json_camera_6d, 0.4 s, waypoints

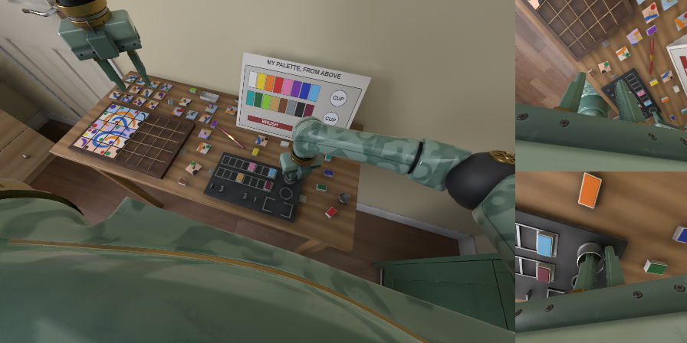R 122 14 620, 1 46 89, 98 -19 9, 13. L -284 -205 432, 0 48 88, 93 -33 18, 44. Base. Camera 583, 0 -47 -88
{"right": {"position": [0.122, 0.014, 0.620], "rotation": [-0.206, -0.868, 0.451, 0.979, -0.187, 0.088], "gripper": 0.013}, "left": {"position": [-0.284, -0.205, 0.432], "rotation": [-0.373, -0.816, 0.442, 0.928, -0.328, 0.177], "gripper": 0.044}, "base": [0.000, 0.000, 0.000]}

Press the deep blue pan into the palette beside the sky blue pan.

{"right": {"position": [0.127, -0.001, 0.594], "rotation": [-0.206, -0.868, 0.453, 0.979, -0.185, 0.091], "gripper": 0.013}, "left": {"position": [-0.284, -0.205, 0.432], "rotation": [-0.373, -0.816, 0.441, 0.928, -0.328, 0.177], "gripper": 0.044}, "base": [0.000, 0.000, 0.000]}
